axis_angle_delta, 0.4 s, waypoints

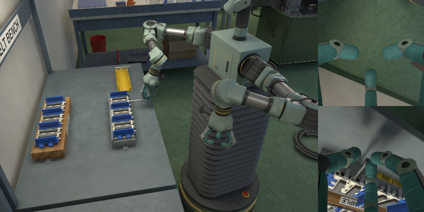R 459 -183 62, 31 -5 -95, 17 99 0, 12, tips 0 -25 147, 7 4 147, -8 5 147. L 360 419 192, 0 0 -100, -58 -81 -1, 36, tips 0 26 132, 23 -13 132, -22 -13 132. Base. Camera 847 1094 942, -28 -77 -58, -94 35 -1

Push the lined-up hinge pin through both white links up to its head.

right position: 0.6 0.0 -1.7; rotation: -0.15 -0.97 -0.16 1.5; gripper: 1.2; thumb: 0.0 0.1 0.0; index: 0.0 0.0 0.0; middle: 0.1 0.0 0.0
left position: 0.1 0.0 0.0; rotation: 0.84 0.55 -0.03 0.1; gripper: 3.6; thumb: 0.0 0.1 0.0; index: 0.0 0.0 0.0; middle: 0.0 0.0 0.0
base: 0.0 0.0 0.0
